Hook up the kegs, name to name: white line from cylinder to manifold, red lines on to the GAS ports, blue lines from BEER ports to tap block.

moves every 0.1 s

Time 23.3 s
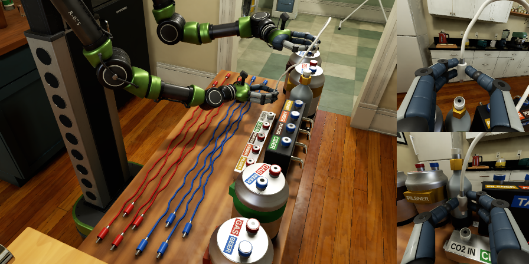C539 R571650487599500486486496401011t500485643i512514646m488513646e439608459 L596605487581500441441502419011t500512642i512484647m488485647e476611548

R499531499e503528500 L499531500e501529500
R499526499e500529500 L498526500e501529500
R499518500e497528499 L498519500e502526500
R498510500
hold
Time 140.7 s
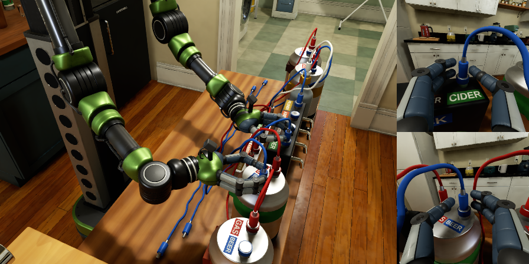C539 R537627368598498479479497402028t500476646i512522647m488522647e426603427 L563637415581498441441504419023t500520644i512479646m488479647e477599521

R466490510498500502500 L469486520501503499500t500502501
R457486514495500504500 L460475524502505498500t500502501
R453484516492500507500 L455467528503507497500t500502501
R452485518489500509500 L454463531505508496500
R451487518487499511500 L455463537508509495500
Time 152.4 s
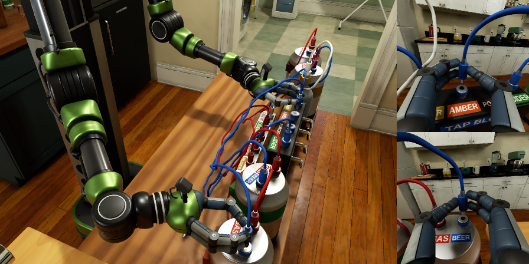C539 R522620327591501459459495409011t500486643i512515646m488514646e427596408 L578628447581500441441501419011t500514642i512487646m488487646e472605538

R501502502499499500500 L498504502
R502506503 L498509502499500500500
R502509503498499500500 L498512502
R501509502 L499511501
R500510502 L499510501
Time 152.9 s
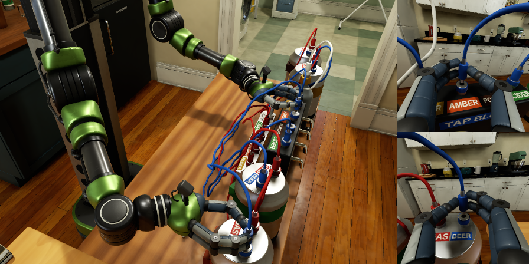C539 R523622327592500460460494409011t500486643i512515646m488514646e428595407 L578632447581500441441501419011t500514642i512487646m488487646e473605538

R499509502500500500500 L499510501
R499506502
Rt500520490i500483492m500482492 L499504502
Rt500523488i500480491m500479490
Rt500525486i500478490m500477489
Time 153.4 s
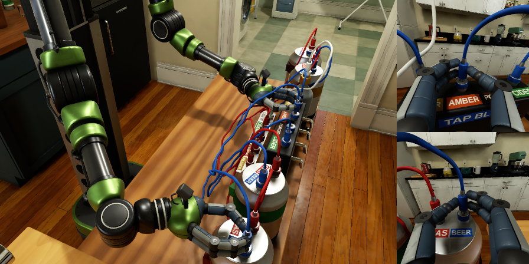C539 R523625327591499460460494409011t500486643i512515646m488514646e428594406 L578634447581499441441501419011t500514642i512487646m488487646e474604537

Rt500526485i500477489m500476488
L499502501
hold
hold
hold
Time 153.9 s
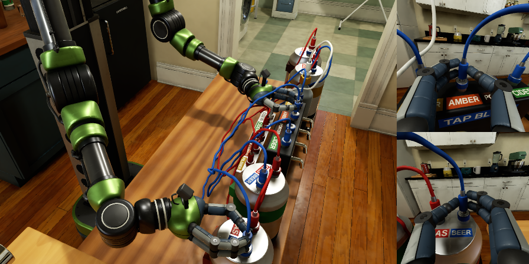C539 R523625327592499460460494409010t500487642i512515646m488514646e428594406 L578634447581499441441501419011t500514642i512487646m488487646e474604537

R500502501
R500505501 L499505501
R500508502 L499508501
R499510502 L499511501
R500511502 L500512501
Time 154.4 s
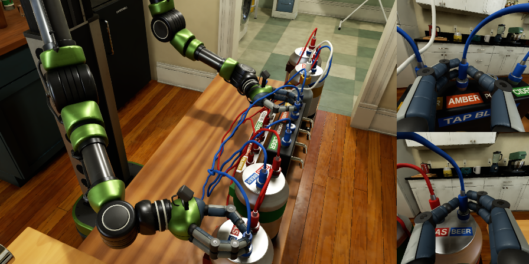C539 R523626327592499460460494409010t500487642i512515646m488514646e429593405 L578635447581499441441501419011t500514642i512487646m488487646e475604537

R499513502 L499514501
R500515501 L499515501
R500515501 L499515501
hold
Rt500525487i500476488
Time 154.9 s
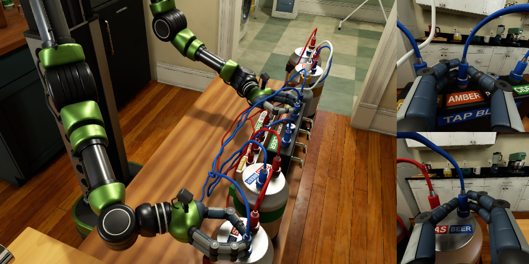C539 R523627327592498460460493409010t500487642i512515646m488514646e430592403 L578636447581498441441501419011t500514642i512487646m488487646e476603536

hold
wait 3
R500504502501500501500 L499505502500500501500
R500499502500500500500t500519491i500482492m500481492 L499501502500500500500t500481491i500518492m500518492
R500498502t500507498i500493498m500493498 L499500502t500493498i500506498m500506498
Rt500499500i500501500m500501500 Lt500501500i500499500m500499500
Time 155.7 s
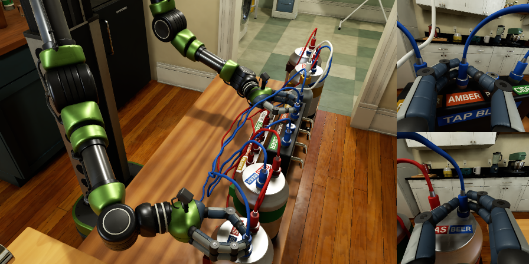C539 R523627327592498460460494409011t500486643i512515647m488514647e429593404 L578636447581498441441501419012t500515642i512486647m488486646e476604536

Rt500498500i500502500m500502500 Lt500502500i500498500m500498500
Rt500497500i500503500m500503500 Lt500503500i500497500m500497500
Rt500497500i500503500m500503500 Lt500503500
R499499502t500497500 Li500498500m500498500
Ri500503499m500504499
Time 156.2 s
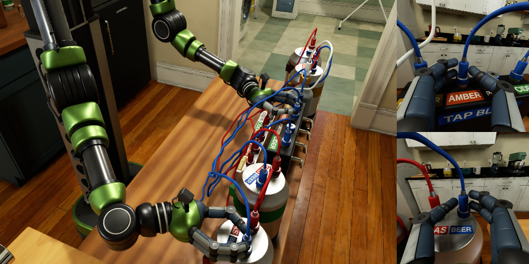C539 R523627327592498460460494409019t500482643i512519647m488518647e429593405 L578637447581498441441501419019t500519643i512483647m488483647e475604536

Rt500498502i500503500 Lt500499500
Rt500497502i500502500m500503500 Lt500500501i500496500m500496500
Rt500497502 Lt500502502
Rt500497501 Lt500503502
Lt500503502
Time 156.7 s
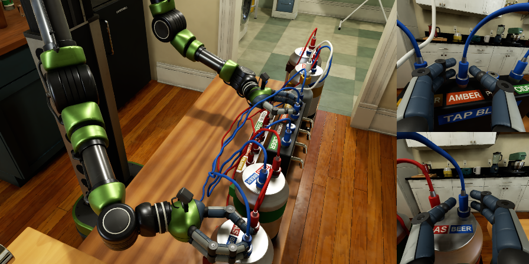C539 R523627327592498460460494409026t500478645i512521647m488522647e429593405 L578637447581498441441501419025t500521644i512479647m488479647e475604537

Lt500502501
R498498502 L498499502
R490497505 L491497507
R480495510499499500500 L481495514
R467489516497498502500 L466486521502502498500
R457483522494497504500 L453475527505504496500
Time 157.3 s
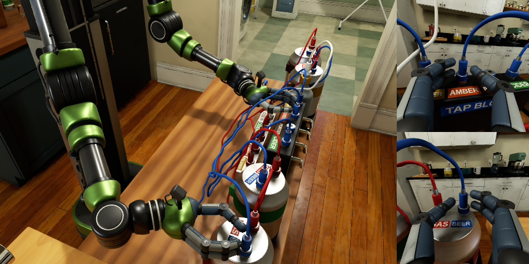C539 R518626329592498461461493408027t500477645i512521647m488522647e425597409 L573635450581498441441502419027t500522645i512478647m488478647e469606540

R450479526490496507500 L444464532510506494500
R448479529486495511500 L440458538514507492500
R447480529484494514500 L441458545518508491500
R446482530482493516500 L444461553522508491500
R447485532482493517500 L452469563526507491500
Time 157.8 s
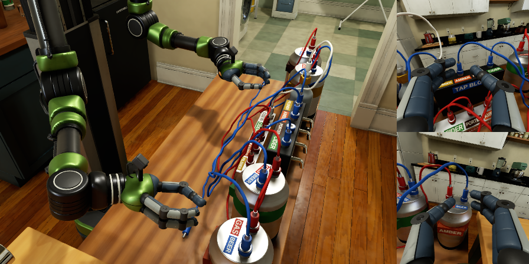C539 R498619340594506467469472409027t500477645i512522647m488522647e414604424 L551621464574503433435522428027t500522645i512478647m488478647e445608555

R449488534481493518500i500499500m500499500 L461478572528506492500i500501500m500501500
R454494536482493518500 L474487580529504493500
R460498536483493518500 L484495585529503494500
R468504536484493518500 L493502587528502494500
R475508536485493517500 L498507588526502495500
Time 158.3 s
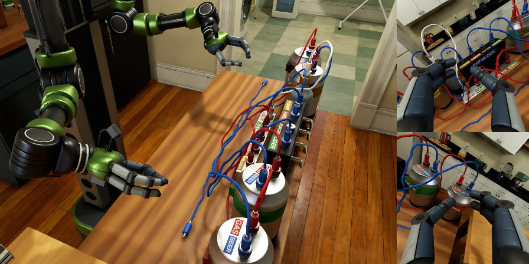C539 R481617353594521472487445417026t500477645i512521647m488521647e409607438 L540615494571521433434553447026t500522645i512479647m488479647e428605556

R481512535486492517500 L501512587524501496500
R486514534487492517500 L503514587523501496500
R490517533488492518500 L505517586522501497500
R494520531489492518500 L507520585522501498500
R497524527490491519500 L509524584522501499500
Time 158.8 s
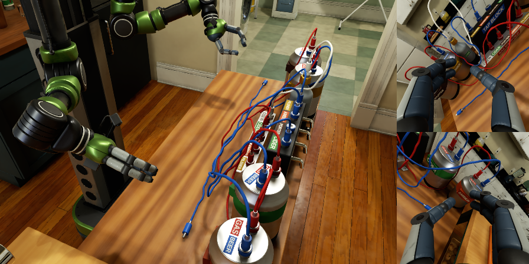C539 R475623366589538476510431428026t500477645i512521647m488521647e407608449 L541621528572537441437570467026t500522645i512479647m488479647e431606547

R501527525490491520500 L513527582523501499500
R504531521490490521500 L517531580524502501500
R507535518490490523500 L520535576525504503500
R511540513490489525500 L526542570527507507500
R516546509490488527500 L532548561528509511500
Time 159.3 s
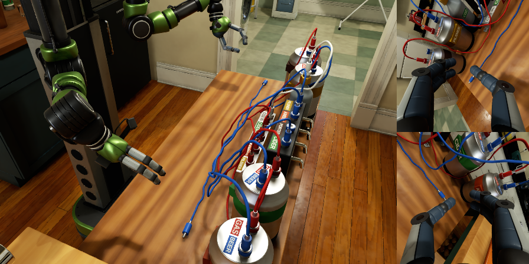C539 R477636374578560481539430441026t500477645i512521647m488521647e406608452 L548634559569555453435576494026t500522645i512479647m488479647e445608549

R521551503491487529500 L541554546529512517500
R525554499492486531500 L549558529529513521500
R527553495494487531500 L555558513528513524500
R527549494495487530500 L557555502527512525500
R525543494497488527500 L552548495525510523500
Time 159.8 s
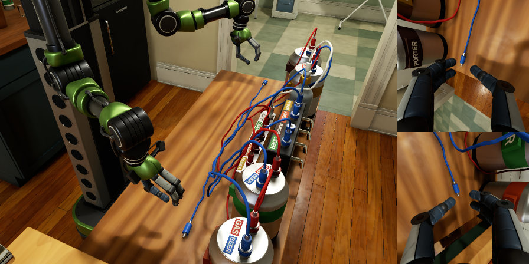C539 R486658374551585485574448458026t500477645i512521647m488521647e415607441 L566658571544585470420552530026t500522645i512479647m488479647e473606558

R521537495499490524500 L545541492522508521500
R515530497500492518500 L531532492517506516500
R509523498500495513500 L520525493512504511500
R504515500500497508500 L509515496
L503507498
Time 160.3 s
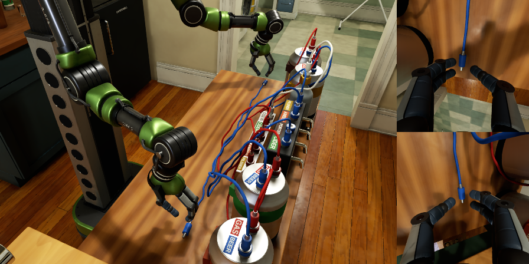C539 R492670373530595489589468467026t500477645i512521647m488521647e427604432 L579671569522597487415525546026t500522645i512479647m488479647e497596558

L500502499501501501500
hold
hold
L500499500
hold
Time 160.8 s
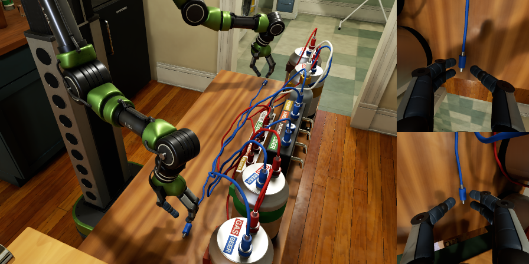C539 R492671373529595489589469467026t500477645i512521647m488521647e428604431 L579672569521597488415524547026t500522645i512479647m488479647e498596557

hold
R499500499 L499499500
hold
R499501499
hold
hold
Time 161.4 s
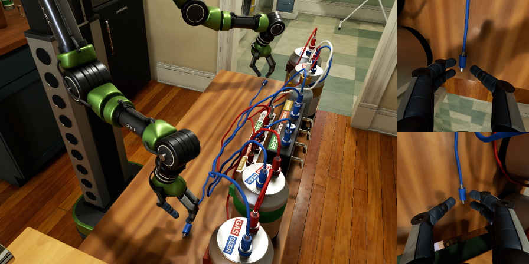C539 R492671373529595489589469467026t500477645i512521647m488521647e428604431 L579672569521597488415524547026t500522645i512479647m488479647e498595557

hold
hold
R503505498502500504500 L502504498501500502500
R507511496504500509500 L505509497503500503500
R509516495505499511500 L507514496503500504500
R509517495505499511500 L506516496503500504500
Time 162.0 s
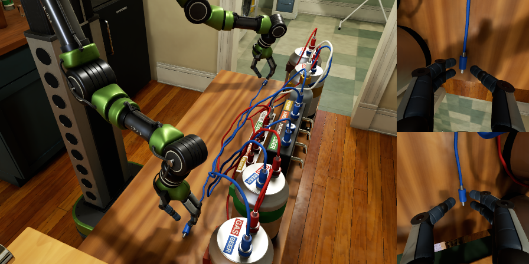C539 R493673372524597491591474466026t500477645i512521647m488521647e433601427 L580674568519598489414522547026t500522645i512479647m488479647e502593557

R506516497504500509500 L504515497502500503500
R503514498502500507500 L501513498
R500513500 L499512499
R499512500 L498511500
R499508501 L498508500
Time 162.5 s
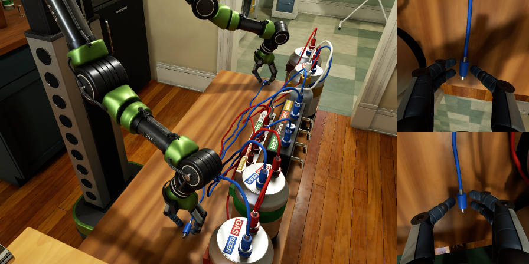C539 R495680371514599495593486466026t500477645i512521647m488521647e441597421 L581680567516598492414518547026t500522645i512479647m488479647e508589557

hold
hold
Rt500500501
R500501500 Lt500500501
Rt500500501
hold
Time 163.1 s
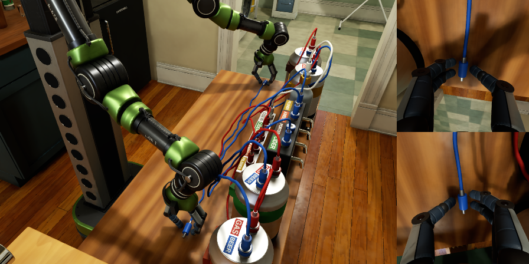C539 R495681371513599495593486466025t500478645i512521647m488521647e442596421 L581681567516598492414518547025t500521645i512479647m488479647e509588557

Lt500501501
R500502500t500504500i500496500m500495500 L500502499t500497501i500505500m500505500
R500506500t500505500i500495500 L500506500t500495500i500506500
R500510500i500495500m500495500 L500510500m500505500
R500510500t500504500i500495500m500495500 L500511499t500495500i500506500m500506500
Rt500504501i500495500m500495500 Lt500497501i500506500m500506500
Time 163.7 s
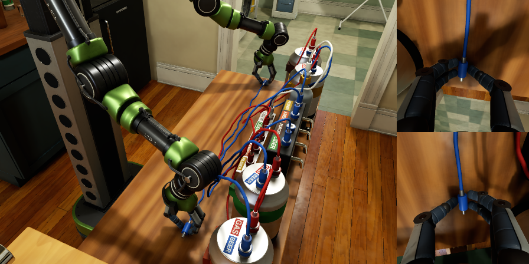C539 R494682371513599495593486466016t500483644i512516647m488516647e442595420 L581682568515598492414517547015t500516644i512484647m488484647e511586557

R502509500500500499500t500498501i500498500m500497500 Lt500497499i500505498m500505498
Rt500509497i500491496m500491496 Lt500486494i500514494m500514494
Rt500520491i500482492m500482492 Lt500475486i500523488m500522488
Rt500529484i500476487m500476487 Lt500473485i500525488m500524488
Ri500477488m500477488
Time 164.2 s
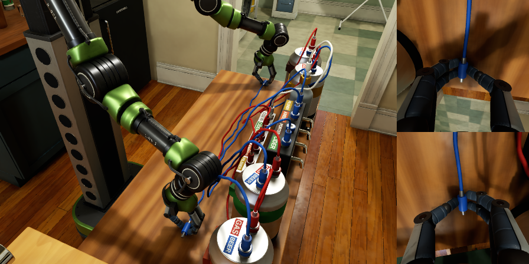C539 R495682371513599496593487466011t500485643i512514646m488513646e443595420 L581682568515598492414517547011t500514642i512486646m488486646e511586557

Rt500526486i500477489 Li500524488
Rm500477489
hold
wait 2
R499497501500500497500 L500498499499499498500
R495488503499501493500 L499488500497498495500
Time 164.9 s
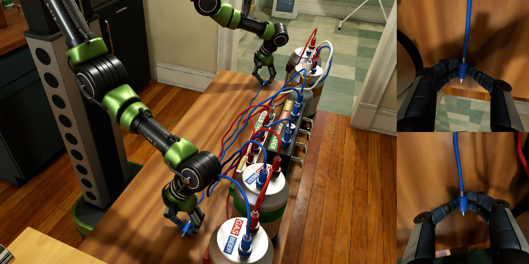C539 R495682371514599495593486466010t500486642i512514646m488513646e442596420 L581682568516598492414518547011t500513642i512486646m488486646e511587557

R488477507499502487500 L498478499493495492500
R480467512499504481500 L497468498490492489500
R469458518499506476500 L495462497487489488500
R463452523500507472500 L497460495484486487500
R459444528501509469500 L500460493481484487500
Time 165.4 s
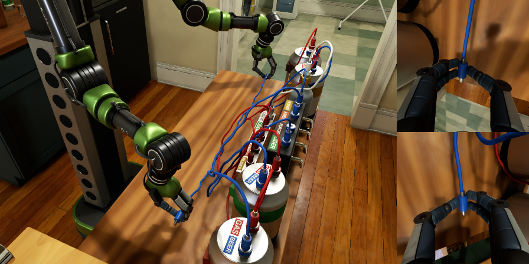C539 R488670376537593493585464461010t500486642i512514646m488514646e422606434 L582671566530594482413535534011t500514642i512486646m488486646e496597558

R460437532503511467500 L504459492479482487500
R466431537505513467500 L506458491477481487500
R475427541507515467500 L507456492475480487500
R490427546509514468500 L507456491474480488500
R505429550511513470500 L507456491474481489500
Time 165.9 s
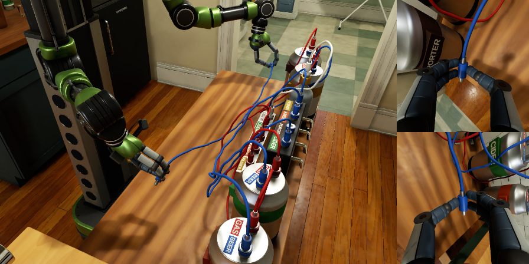C539 R477644390571570488554436446010t500486642i512514646m488514646e401608458 L584655562552579467416555498011t500514642i512486646m488486646e486601561

R520435553514511472500 L508457491475482490500
R532440555516509475500 L509460491475483490500
R543447555518507477500 L510461490475484490500
R551453554519506478500 L511463490475485491500
R557460553519505479500 L511464490475485491500
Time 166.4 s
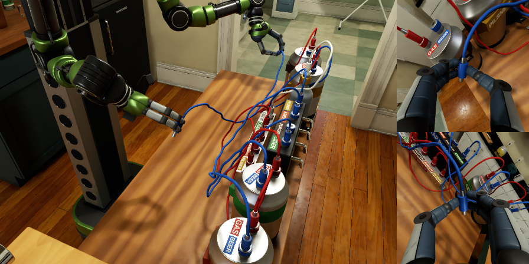C539 R491621410588546488524435428010t500486642i512514646m488514646e392606468 L589639558570558458429557460011t500514642i512486646m488486646e481603562

R562465552519504480500 L512466490476486492500
R566471550520504480500 L513468489476486492500
R570475548521504481500 L514469488476486492500
R574481545522504480500 L516471487475486492500
R577487540523505480500 L518472486474486492500
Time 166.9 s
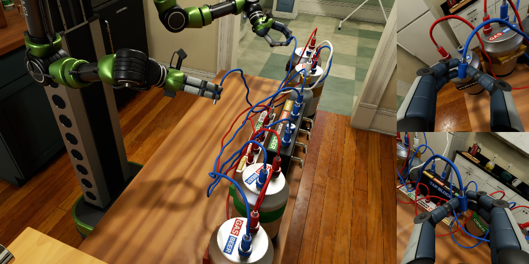C539 R517609429597524491504453412010t500486642i512514646m488514646e390607460 L595626554583536458445546430011t500514642i512486646m488486646e477604561

R581496530524506481500 L521475484473486491500
R583505520524507482500 L524477483472486491500
R584516507523507484500 L526480483472487492500
R582526497521508487500 L528483482472488492500
R576536488519508490500 L529489483474489493500
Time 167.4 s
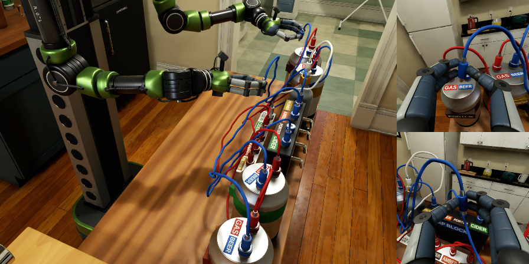C539 R550611437599504487488482402010t500486642i512514646m488514646e409608450 L605616548593512465463520409011t500514642i512486646m488486646e477604559

R567543483516507492500 L528497483476491495500
R550545483512506495500 L522509488482493496500
R533541486508504497500 L515517491488496498500
R517528491 L508516495
R507515496
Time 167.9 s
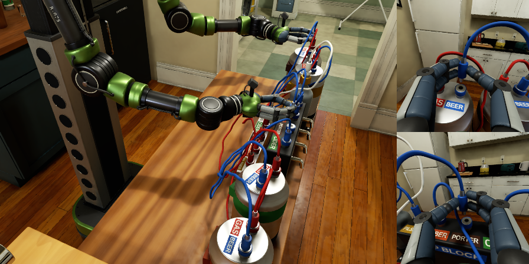C539 R569627431598499480480499402010t500486642i512514646m488514646e429605445 L614619543596500472472500404011t500513642i512486646m488486646e482603558

R502505498501501500500
L498500500
hold
hold
hold
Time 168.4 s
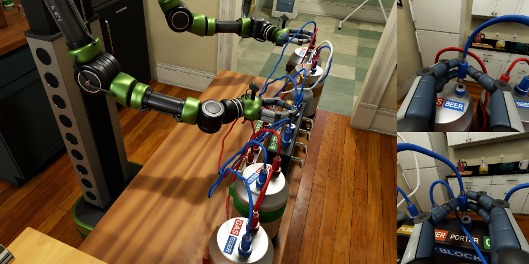C539 R570628431598500480480500402010t500486642i512514646m488514646e431605445 L615620543596500472472499404011t500513642i512486646m488486646e483603558

hold
hold
L498499499
hold
hold
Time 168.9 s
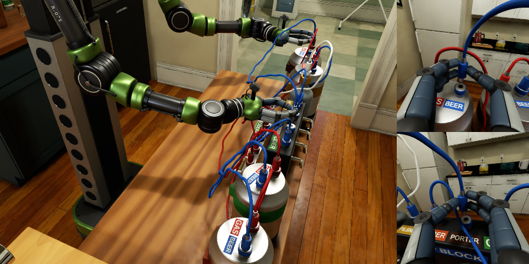C539 R570628431598500480480500402010t500486642i512514646m488514646e431605445 L615620543596500472472499404011t500513642i512486646m488486646e483603558

hold
hold
hold
hold
hold
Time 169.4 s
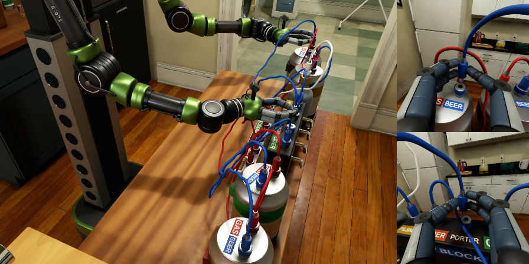C539 R570628431598500480480500402010t500486642i512514646m488514646e431605445 L615620543596500472472499404011t500513642i512486646m488486646e482603558

R499505499499500500500 L499503500
R499510498 L499508500499499500500
R500512498499500501500 L499510500
R500511498 L499510500
R499511499 L499509500500500500500
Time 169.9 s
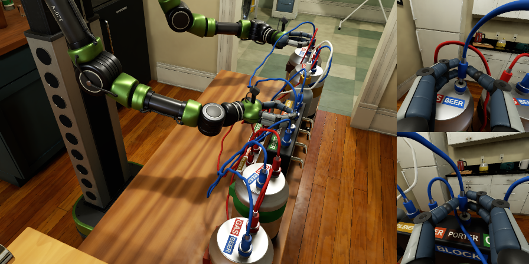C539 R570631430598500480480499402010t500486642i512514646m488514646e432604444 L615623543596500473473499404011t500513642i512486646m488486646e483602558

R498511499 L499510500
hold
hold
R499503500
L499502499
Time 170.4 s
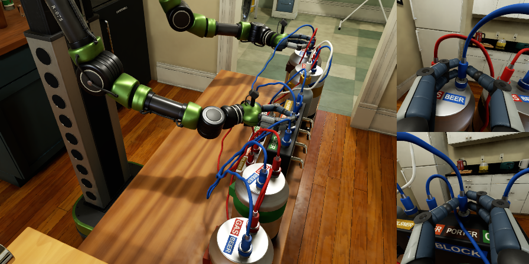C539 R570634430598500480480499402010t500486642i512514646m488514646e433604444 L614625543596499473473499404011t500513642i512486646m488486646e484602559

hold
hold
hold
hold
hold
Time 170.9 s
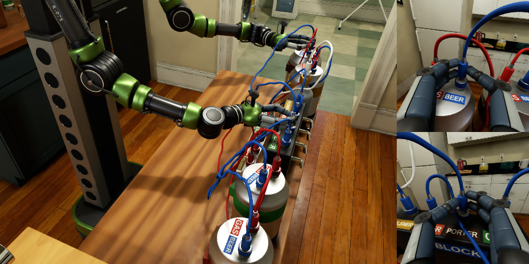C539 R570634430598500480480499402010t500486642i512514646m488514646e433604444 L614625543596499473473499404011t500513642i512486646m488486646e484602559

R499505500 L499505499
R499509500 L499508499
R499512500 L499511499
R499512500 L499511499
R499514501 L499513499
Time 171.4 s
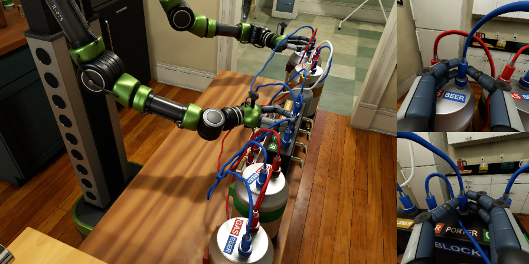C539 R570635430598499480480499402010t500486642i512514646m488514646e434604444 L614626543596499473473499404011t500513642i512486646m488486646e485602559

R499516501 L499515499
R499516500 L499515499
hold
R499511500500501502500 L499511499
hold
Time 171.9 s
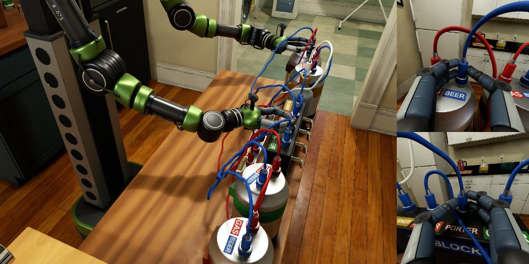C539 R570636430598498480480498402010t500486642i512514646m488514646e436603443 L614628543596498473473499404011t500513642i512486646m488486646e486601559

hold
hold
R499506500500500501500 L499505499500500501500
R498501500500500500500t500525488 L498500500500499500500t500480491i500519492m500518492
R498500500t500517492i500483492m500484492 Lt500493498i500507498m500506498
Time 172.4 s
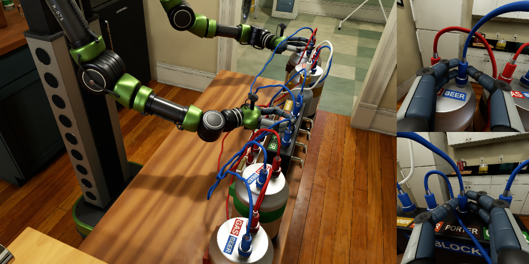C539 R570636430598498479479498402010t500486642i512514646m488514646e435603443 L614627543596498473473500404011t500514643i512486647m488486646e486601559

Rt500503500i500497498m500497498 L498499500t500501500i500499500m500499500
Rt500492503i500507500m500507500 L498500500500500500500t500502500i500498500m500498500
Rt500490503i500508500m500508500 Lt500503500i500497500m500497500
R499500500t500489503i500508500m500508500 Lt500503500i500497500m500497500
Rt500492502i500504500m500505500
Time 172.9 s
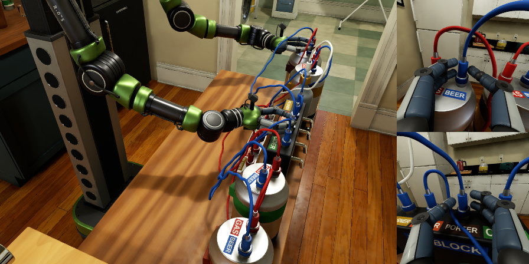C539 R570636430598498479479498402028t500477645i512522646m488522646e434604444 L614628543596498474474500404019t500518643i512482647m488481647e484602559

Rt500494501m500501500 Lm500498500
Rt500496501 Lt500498499i500499499m500499499
Ri500499500
Rt500499500 Lt500501501i500497500m500498500
Lt500504502i500497500
Rt500501500 L499499499t500505502
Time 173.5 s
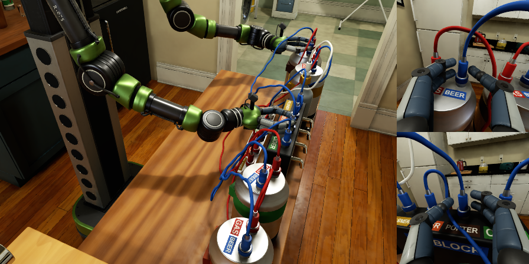C539 R570636430598498479479498402031t500474646i512522646m488522646e434604444 L614628543596498474473500404023t500519644i512479647m488479646e484602559

Rt500501500 Lt500504502
R497499500t500501500 L497498500m500499500
R487497502t500501500 L487496503
R474494505t500501500 L474493507t500501500
R459486511501500503500 L460486512501501502500
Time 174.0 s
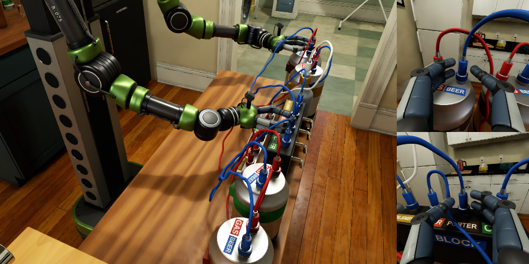C539 R566636431598499479479498402028t500476646i512522646m488522646e431605445 L610627544596498473473500404027t500523645i512478647m488478647e481603558

R449478517501500505500t500501500 L450480516502502505500
R444472520502500508500 L445476518503503508500
R442469522503501510500 L444476519504503511500
R442469522504501512500 L444477518504503513500
R441470523504501514500 L444479518505503515500
